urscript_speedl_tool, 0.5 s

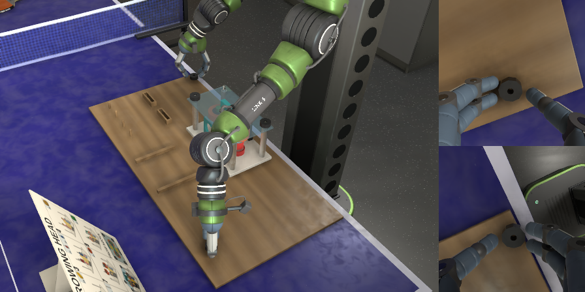R -70 867 1359, 1 100 0, 98 -1 22, 33, tips 0 -25 145, 12 25 146, -12 24 147. L 1 867 649, 0 100 0, 4 0 -100, 33, tips 0 26 145, 12 -25 147, -12 -25 147. Base. Camera 901, 1 66 75, 100 -2 0

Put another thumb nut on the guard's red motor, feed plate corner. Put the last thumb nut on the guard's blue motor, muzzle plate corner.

speedl(in_tool([0.000, -0.001, 0.004, 0.00, 0.00, 0.00]), a=5) # right
rq_move(237) # right
set_thumb([0.000, 0.016, -0.005]) # right
set_index([0.000, -0.012, -0.004]) # right
set_middle([0.000, -0.012, -0.004]) # right
speedl(in_tool([0.000, 0.000, 0.004, 0.00, 0.00, 0.00]), a=5) # left
rq_move(231) # left
set_thumb([0.000, -0.022, -0.006]) # left
set_index([0.000, 0.017, -0.004]) # left
set_middle([0.000, 0.017, -0.004]) # left
set_base([0.000, 0.000, 0.000])
